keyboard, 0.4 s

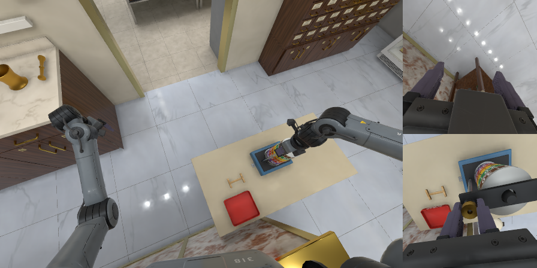R 385 701 188, 0 100 0, 94 0 34, 28. L -465 677 244, 0 100 0, 49 0 87, 94. Base. Camera 1008, 0 93 36, 100 0 0

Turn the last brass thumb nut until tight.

R> a1 w1 e49 x28
